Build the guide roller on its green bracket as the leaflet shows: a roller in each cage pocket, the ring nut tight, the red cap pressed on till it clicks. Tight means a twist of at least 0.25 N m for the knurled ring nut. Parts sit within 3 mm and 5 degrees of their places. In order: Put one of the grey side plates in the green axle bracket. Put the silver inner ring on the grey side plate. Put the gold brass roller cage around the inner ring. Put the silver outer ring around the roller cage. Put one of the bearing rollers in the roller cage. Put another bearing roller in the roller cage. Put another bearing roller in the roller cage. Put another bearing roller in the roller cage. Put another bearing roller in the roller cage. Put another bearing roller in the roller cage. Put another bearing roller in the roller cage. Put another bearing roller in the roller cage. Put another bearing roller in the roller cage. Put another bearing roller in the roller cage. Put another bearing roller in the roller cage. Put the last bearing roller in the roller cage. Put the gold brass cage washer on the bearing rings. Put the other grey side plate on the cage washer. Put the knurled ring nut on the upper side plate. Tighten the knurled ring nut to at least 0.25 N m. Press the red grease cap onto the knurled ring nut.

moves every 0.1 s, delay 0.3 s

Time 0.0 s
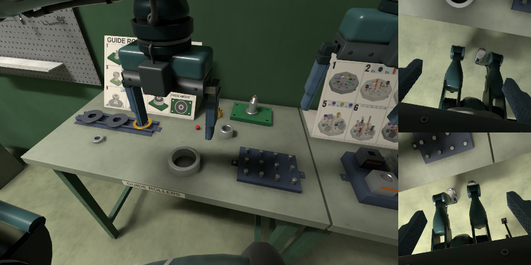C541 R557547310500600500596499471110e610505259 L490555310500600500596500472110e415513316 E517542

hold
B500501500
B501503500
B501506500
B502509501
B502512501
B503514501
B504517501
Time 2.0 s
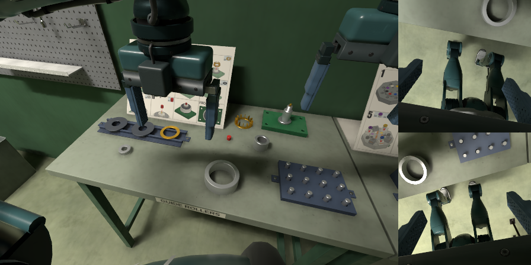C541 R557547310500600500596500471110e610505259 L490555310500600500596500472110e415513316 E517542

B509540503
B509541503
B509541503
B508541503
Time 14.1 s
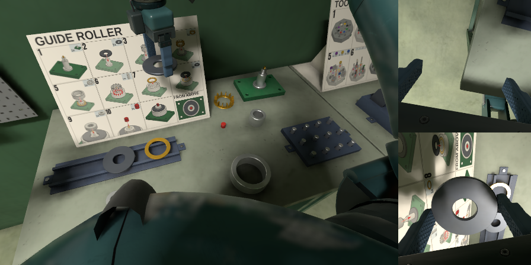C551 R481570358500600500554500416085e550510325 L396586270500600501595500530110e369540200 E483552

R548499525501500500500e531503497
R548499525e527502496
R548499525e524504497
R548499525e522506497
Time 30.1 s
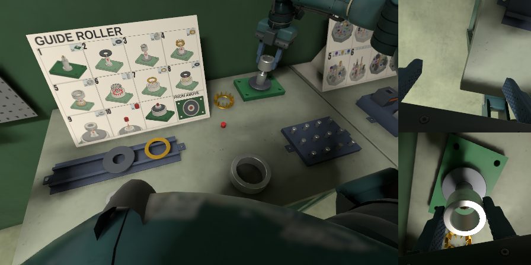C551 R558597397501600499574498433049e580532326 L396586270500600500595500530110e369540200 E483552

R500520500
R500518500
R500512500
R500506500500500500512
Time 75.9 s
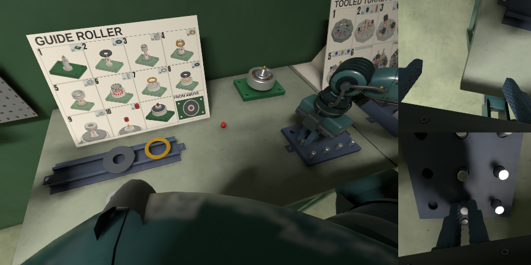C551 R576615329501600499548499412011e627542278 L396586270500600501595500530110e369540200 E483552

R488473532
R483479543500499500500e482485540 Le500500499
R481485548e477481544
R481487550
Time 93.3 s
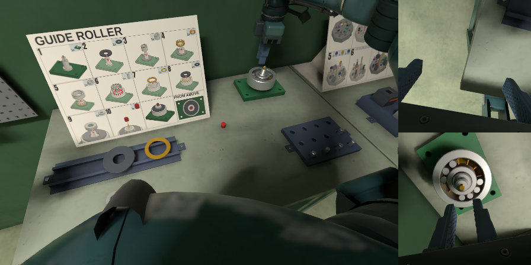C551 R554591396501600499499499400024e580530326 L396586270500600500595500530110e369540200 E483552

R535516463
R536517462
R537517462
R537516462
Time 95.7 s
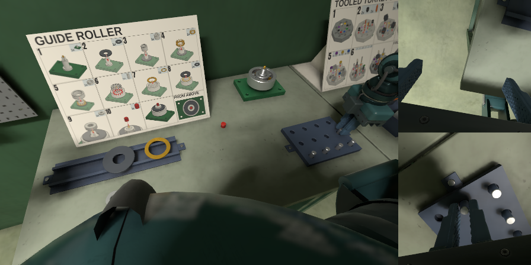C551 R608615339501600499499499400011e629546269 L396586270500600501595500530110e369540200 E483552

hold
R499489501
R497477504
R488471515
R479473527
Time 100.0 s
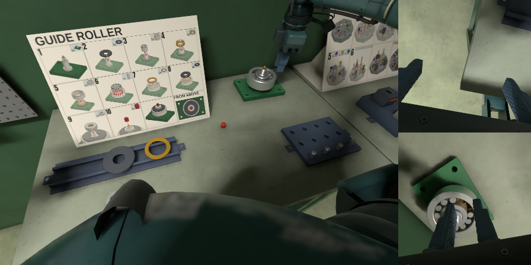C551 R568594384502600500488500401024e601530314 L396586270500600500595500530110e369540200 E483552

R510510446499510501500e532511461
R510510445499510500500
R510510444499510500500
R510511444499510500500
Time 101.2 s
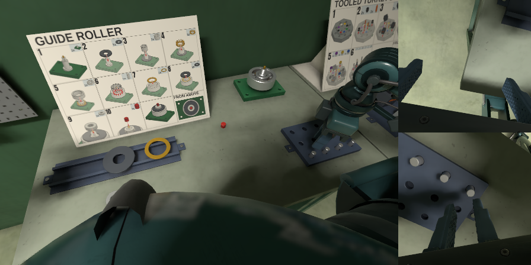C551 R579607321501600500451500413024e630547267 L396586270500600501595500530110e369540200 E483552

hold
R499507501
R499513501
R499513501
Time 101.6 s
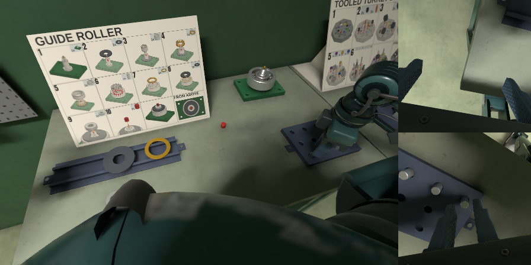C551 R580610318501600500448500414024e630549264 L396586270500600500595500530110e369540200 E483552

R500508501500500500485
R500504500
R500502500
hold
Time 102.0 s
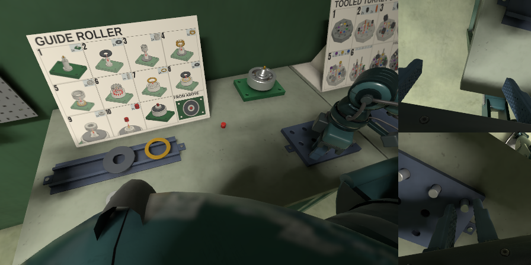C551 R579614319501600500448500414024e630548265 L396586270500600500595500530110e369540200 E483552

R500501500500500500497
hold
R500501500500500500497
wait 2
R500489502
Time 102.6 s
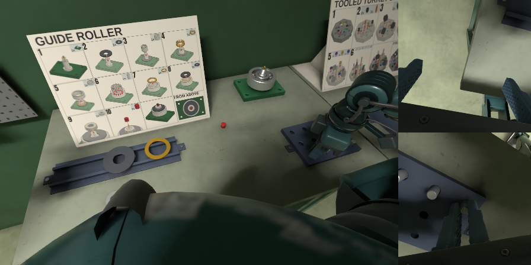C551 R579615319501600500448500414011e630548265 L396586270500600501595500530110e369540200 E483552

R499476507
R495471521
R492474536
R490480547
R489485552
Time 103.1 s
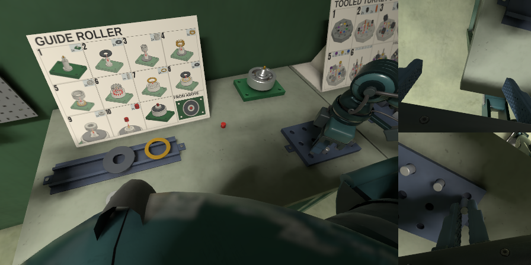C551 R579609321501600500448500414011e630548266 L396586270500600501595500530110e369540200 E483552

R488488554
R488490554e476478545
R488491554e472478544
R489491554
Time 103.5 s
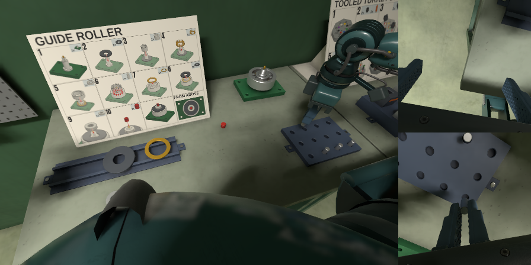C551 R575601341501600499448500414011e625540283 L396586270500600501595500530110e369540200 E483552

R489493554
R488495555
R488498554
R489501551
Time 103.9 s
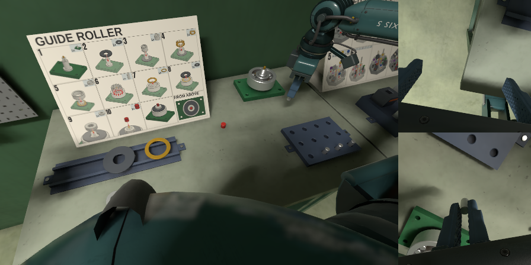C551 R569597367502600499448500414011e610531306 L396586270500600501595500530110e369540200 E483552

R492502541
R495503529
R498502515
R500501505
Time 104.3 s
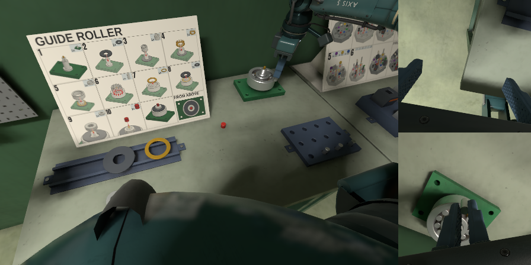C551 R565597386502600499448500414011e597530317 L396586270500600501595500530110e369540200 E483552

hold
hold
hold
hold
hold
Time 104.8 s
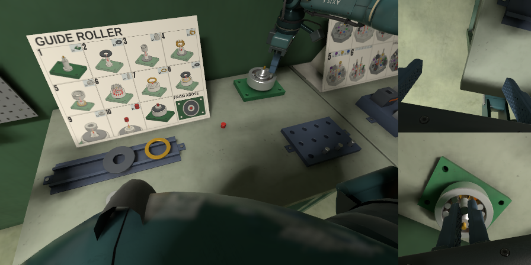C551 R564597391502600499448500414011e589531322 L396586270500600501595500530110e369540200 E483552

R501500501
hold
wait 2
R500508500
R499516500
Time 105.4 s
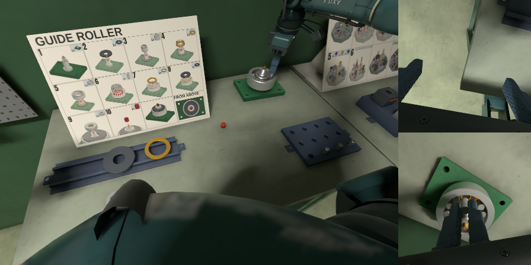C551 R564597392502600500448501414011e589532322 L396586270500600500595500530110e369540200 E483552

R499517500
R500512500
R500507500e498499501
R500504500500500500513
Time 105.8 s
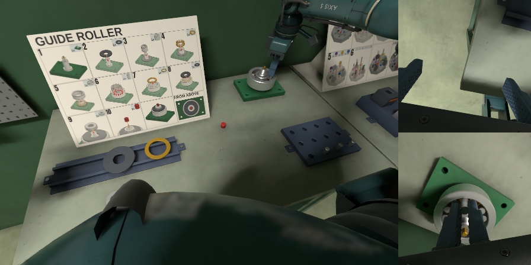C551 R564602391502600499448500414011e589534323 L396586270500600500595500530110e369540200 E483552

R500501500
hold
hold
hold
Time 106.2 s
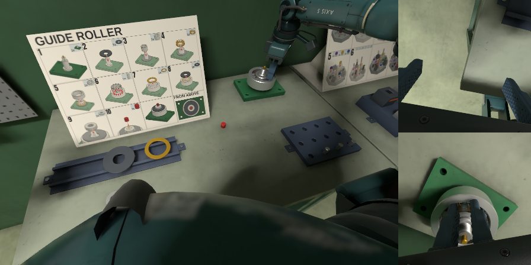C551 R564604391502600500448501414024e588533323 L396586270500600500595500530110e369540200 E483552

hold
R500489500500500501500
R500479499
R502479494501500502500
R505488486501500502500
R511497473502500503500
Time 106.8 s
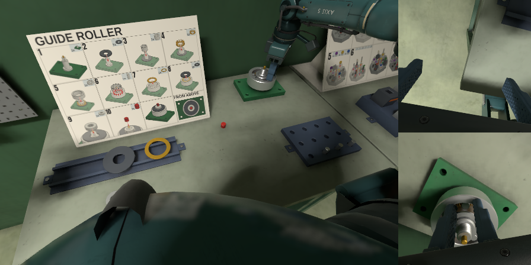C551 R564601391501600500448500414024e589532322 L396586270500600500595500530110e369540200 E483552

R516504461502500504500
R518509453503500505500
R518511451503500505500
R519513450502500505500
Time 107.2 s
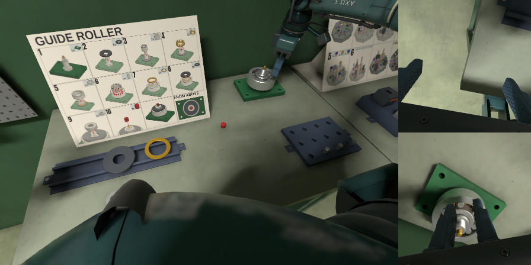C551 R566597385498600502448500414024e597530317 L396586270500600500595500530110e369540200 E483552

R519512451502500505500
R519512451502500505500
R518512451503500505500
R518512451503500505500
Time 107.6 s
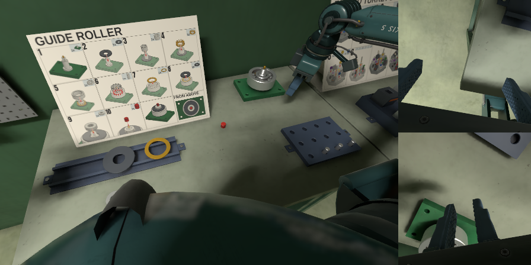C551 R574601365491599506448501414024e617535298 L396586270500600500595500530110e369540200 E483552

R519510451502500505500e514524438
R519509451502499505500e508526435
R517508454502499505500e502523437
R514506463502500504500e497515450
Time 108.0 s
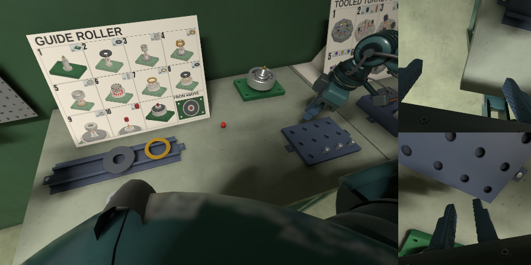C551 R583607342483598512448501414024e630546267 L396586270500600500595500530110e369540200 E483552

R510504474e496509465
R505503487500500501500
R502501496
hold
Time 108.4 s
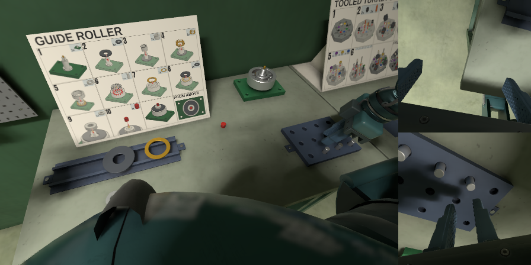C551 R589609326477596514448501414024e630553249 L396586270500600501595500530110e369540200 E483552

hold
R500508500
R500515500
R500514500
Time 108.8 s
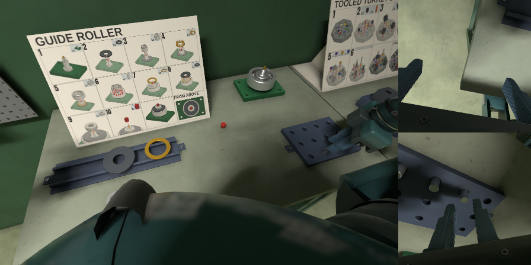C551 R590610322476596515449500414024e629554244 L396586270500600500595500530110e369540200 E483552

R500509500500500500485
hold
R500502500
hold
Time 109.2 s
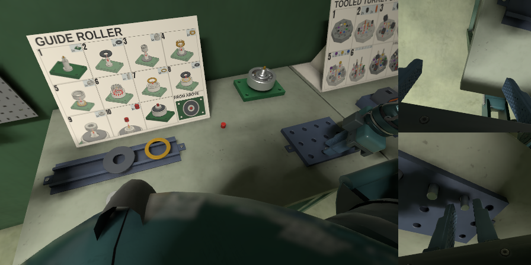C551 R590614322476596514449500414024e629554244 L396586270500600500595500530110e369540200 E483552

hold
hold
R500501500500500500497
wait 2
R499488501
R497475505e500502505
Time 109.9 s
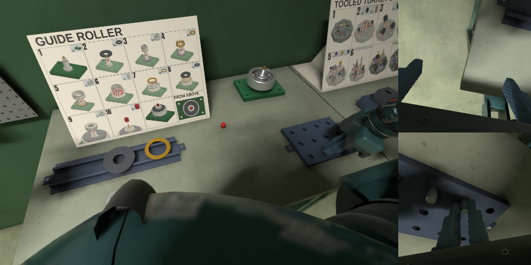C551 R590615322476596514449500414011e629554244 L396586270500600501595500530110e369540200 E483552

R491468518
R485468532
R481472542
R479477546
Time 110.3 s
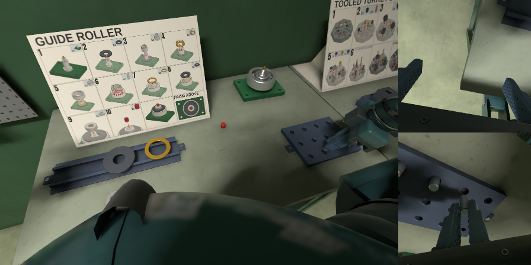C551 R589609324476596514448500414011e629554245 L396586270500600501595500530110e369540200 E483552

R478481547
R478482548
R478481548
R478481548
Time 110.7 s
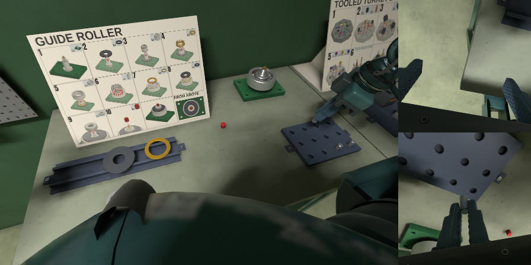C551 R581598341476596514449500414011e630548265 L396586270500600501595500530110e369540200 E483552

R478482547
R478482547e474478543
R478482547
R479481548
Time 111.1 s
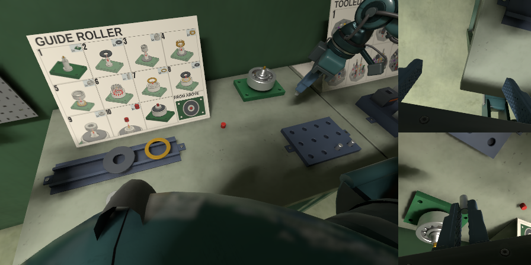C551 R572590362476596514449500414011e624539287 L396586270500600501595500530110e369540200 E483552

R479483548
R479485548
R479495545
R482509540
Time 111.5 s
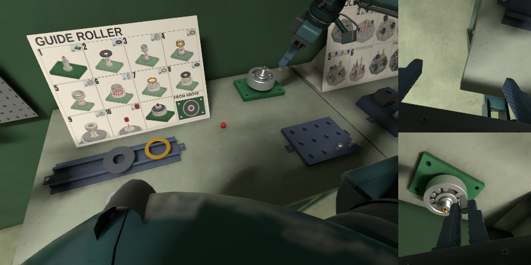C551 R561582384476596514448500414011e607529309 L396586270500600501595500530110e369540200 E483552

R487528529
R493541517
R498540508e491515507
R501529503e497508502
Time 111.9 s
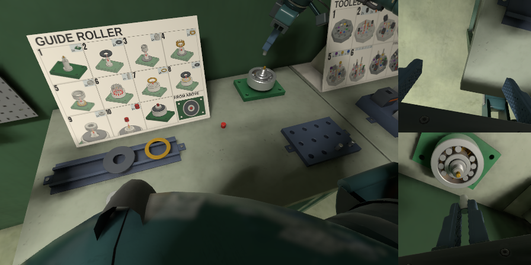C551 R554583400476596514449500414011e593528320 L396586270500600501595500530110e369540200 E483552

R501515500e501504499
R501505499500500501500
hold
hold
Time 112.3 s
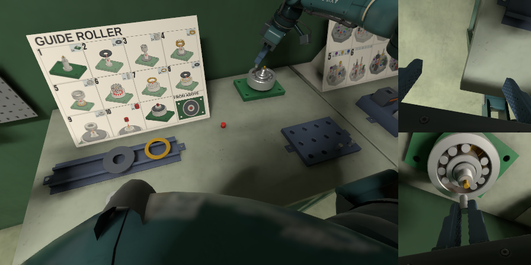C551 R553597403477596514449500414010e587534324 L396586270500600500595500530110e369540200 E483552

R500509500
R500517500
R500516500
R500509500
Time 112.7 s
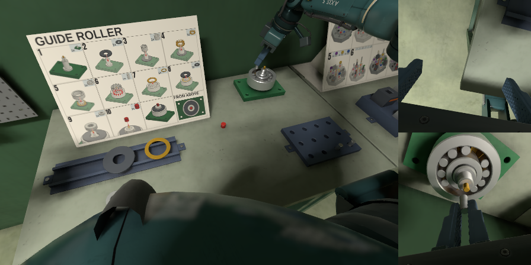C551 R553598403476596514449500414011e587535324 L396586270500600501595500530110e369540200 E483552

R499505500
R500504500500500500513
hold
hold
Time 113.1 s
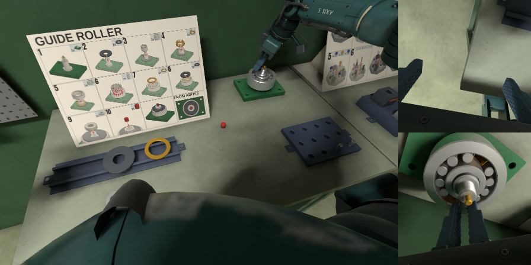C551 R553603403476596514449500414011e587537324 L396586270500600501595500530110e369540200 E483552

hold
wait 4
R499500500
hold
hold
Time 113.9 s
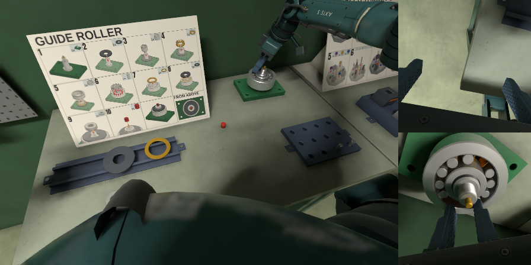C551 R553604403476596514449500414024e587538324 L396586270500600500595500530110e369540200 E483552

hold
R500487500500501499500
R501473498499503499500
R505467492498504498500
R511472483498505498500
R519485470497507497500
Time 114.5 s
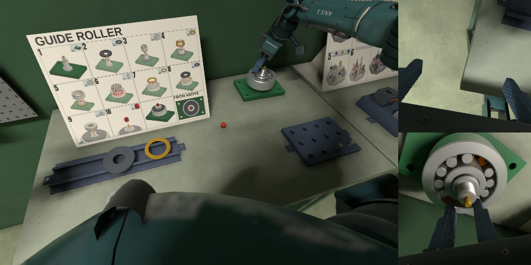C551 R552600403476596514448500415024e587535323 L396586270500600500595500530110e369540200 E483552

R526499459496508497500
R529509454496508497500
R529515453496508497500
R529517453496508496500
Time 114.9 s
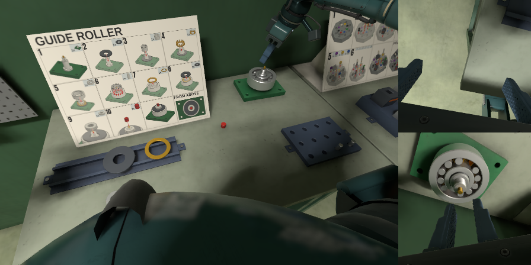C551 R557591396480597514442500419024e595530319 L396586270500600500595500530110e369540200 E483552

R529517453496508496500
R529516453496508497500
R529516453496509497500
R529516454496509496500
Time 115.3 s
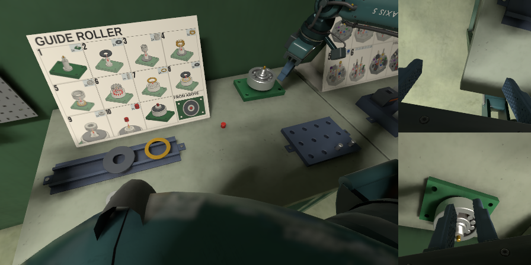C551 R569596376487599511432499426024e611532305 L396586270500600500595500530110e369540200 E483552

R529516453496508496500
R529515453496508497500
R529513453496508497500e513520454
R529511453495508497500e510521455
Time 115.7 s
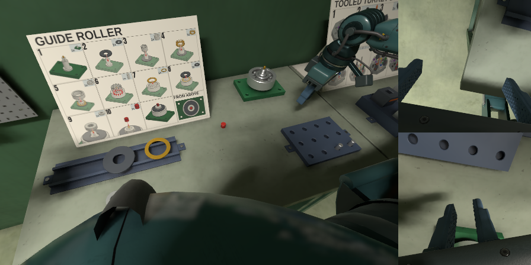C551 R581603357493599507423499436024e623539288 L396586270500600500595500530110e369540200 E483552

R526510455496508497500e506520456
R522508464497506497500
R515504475498504498500
R508502488498502499500
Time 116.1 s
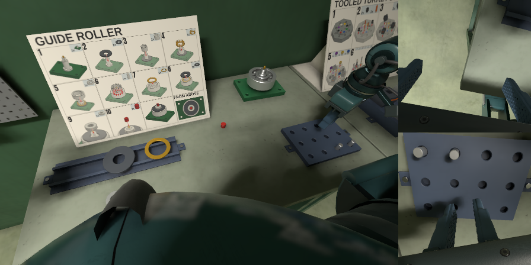C551 R595608334499600502415500447024e630549264 L396586270500600501595500530110e369540200 E483552

R503501496
hold
hold
R500507500
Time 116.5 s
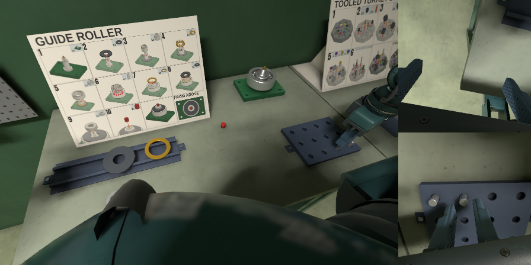C551 R601610325501600500413501451024e630551257 L396586270500600501595500530110e369540200 E483552

R500514501
R500514501
R500508501500500500485
R500504500
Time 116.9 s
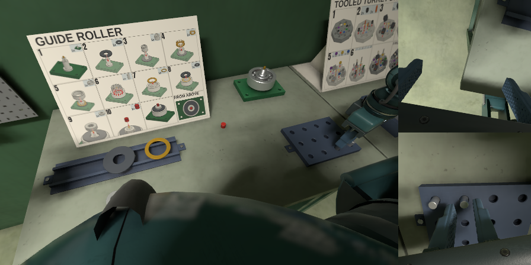C551 R601612325501600499413501451024e630551257 L396586270500600501595500530110e369540200 E483552

hold
R500501500
R500501500500500500497
hold
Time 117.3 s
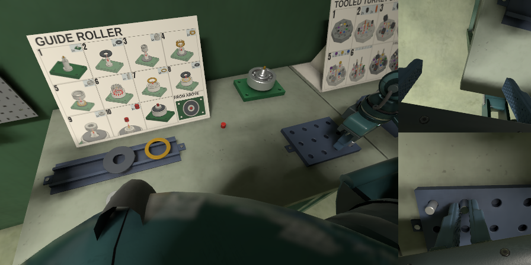C551 R601615325501600499413501451011e630550258 L396586270500600501595500530110e369540200 E483552

R500501500500500500497
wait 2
R499488501
R496476505e500502503
R488471518e499498520
R479473533
R473479543
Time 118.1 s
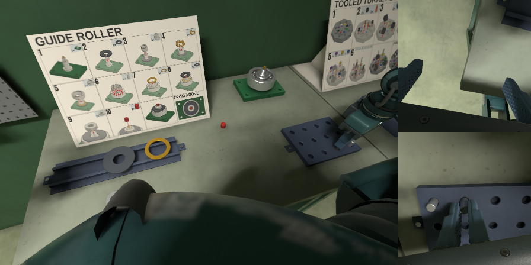C551 R600612326501600499413501451011e630550258 L396586270500600500595500530110e369540200 E483552

R471486546
R470489547
R470490548
R470490548
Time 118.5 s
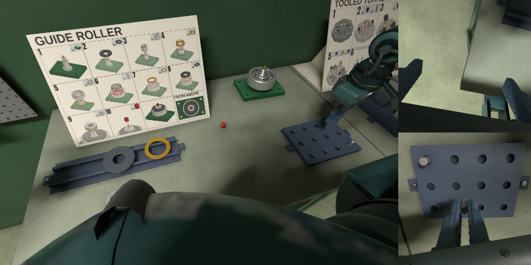C551 R591602340501600499413501451011e629545272 L396586270500600500595500530110e369540200 E483552

R470491547e469479546
R470493548e464481545
R470494548
R470498548
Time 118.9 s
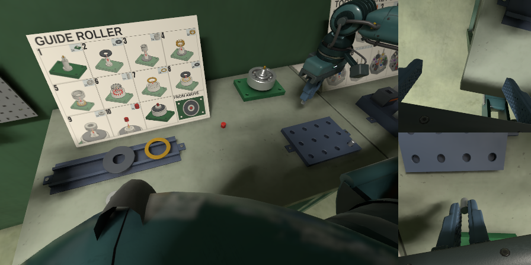C551 R579598360502600498413501451011e619536295 L396586270500600501595500530110e369540200 E483552

R471500546
R477502537
R484502525
R493501513
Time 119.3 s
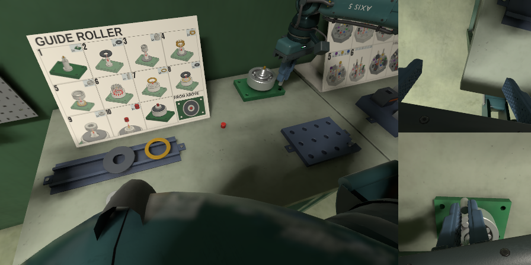C551 R564597383502600498413501451011e597530317 L396586270500600501595500530110e369540200 E483552

hold
hold
hold
hold
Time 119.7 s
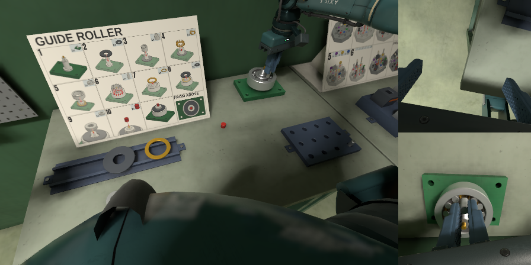C551 R560597389502600499413501451011e589531322 L396586270500600500595500530110e369540200 E483552

hold
R501500500
hold
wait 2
R499507501
